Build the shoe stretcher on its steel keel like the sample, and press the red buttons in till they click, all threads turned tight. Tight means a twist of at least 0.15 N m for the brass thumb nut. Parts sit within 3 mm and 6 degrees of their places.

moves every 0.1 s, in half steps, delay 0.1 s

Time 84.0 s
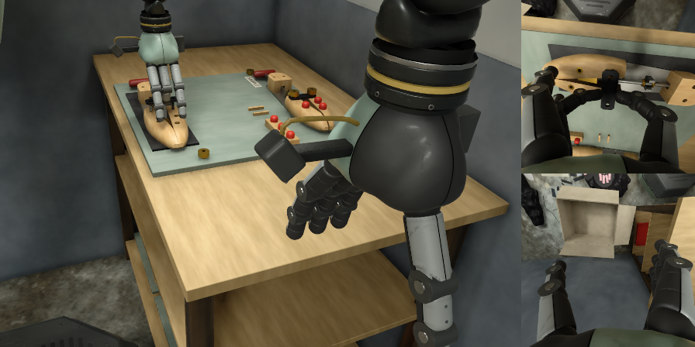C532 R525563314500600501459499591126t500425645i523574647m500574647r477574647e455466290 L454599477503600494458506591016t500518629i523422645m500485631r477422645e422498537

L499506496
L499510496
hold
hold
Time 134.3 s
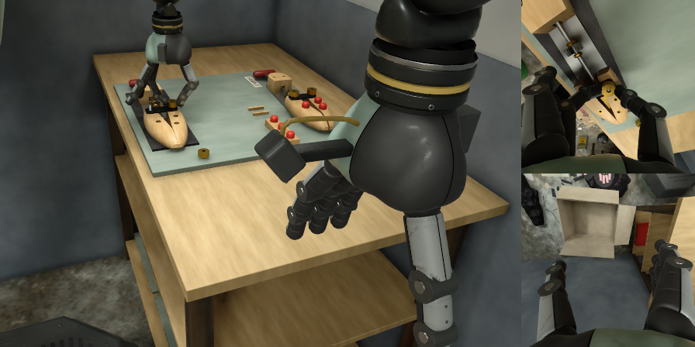C532 R525563314500600501459499591126t500425645i523574647m500574647r477574647e454466290 L459600480501600499598499481015t500518644i523421645m500486645r477414642e427487531

L499498498500594500500e488514513
L499498498500594500500
L499498498500592500500
L499498498500592500500
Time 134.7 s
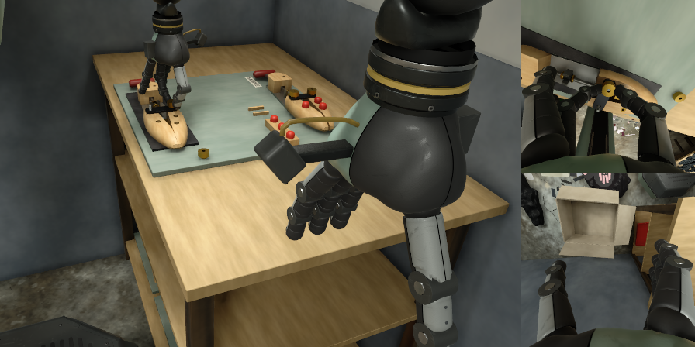C532 R525563314500600501459499591126t500425645i523574647m500574647r477574647e454466290 L459600480501600498561498421015t500518644i523421645m500486645r477414642e427486531

L497498497500594500500e492512509
L497498497500594500500
L499498498500590500500
L500498497500568500500
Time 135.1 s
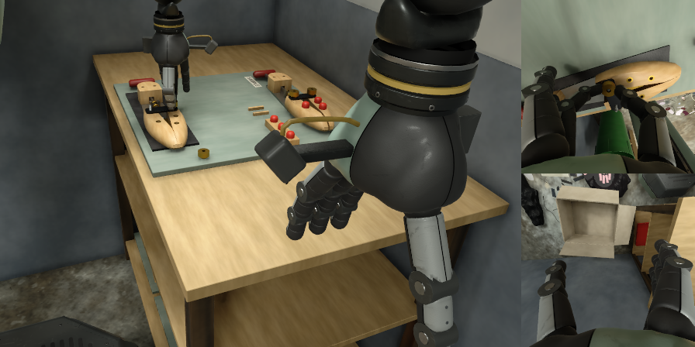C532 R525563314500600501459499591126t500425645i523574647m500574647r477574647e454466290 L459599480500600498496498400014t500518644i523421645m500486645r477414642e427486531

R496502495 L497500497500496500500
hold
hold
R496502495
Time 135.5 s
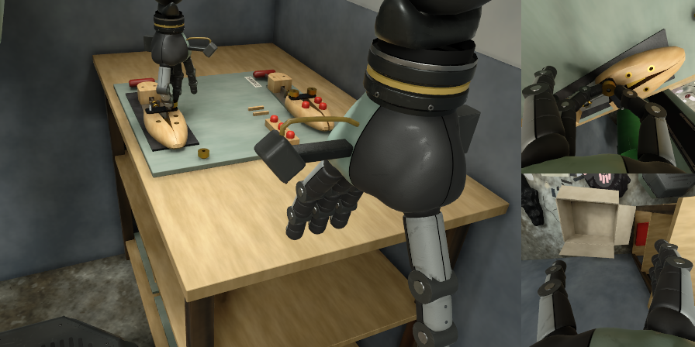C532 R525563314500600501459499591126t500425645i523574647m500574647r477574647e455466290 L459599480500600498482498402014t500518644i523421645m500486645r477414642e427486531

hold
hold
L499500498500504500500
L499500498500510500500
L499500498500516500500
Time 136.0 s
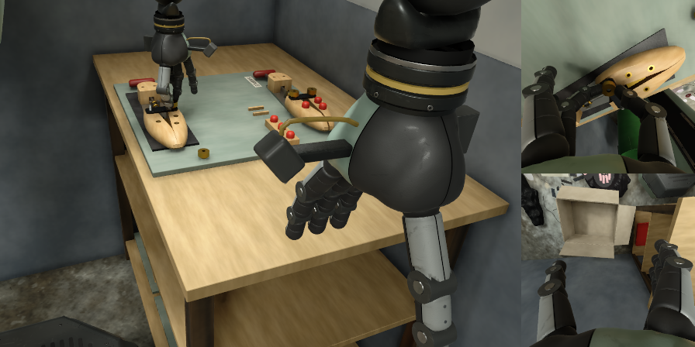C532 R524563314500600501459499591126t500425645i523574647m500574647r477574647e455466290 L459600480500600498479498402014t500518644i523421645m500486645r477414642e427486531

L500500500500522500500
L500500500500524500500
L499500498500520500500
L499500498500514500500
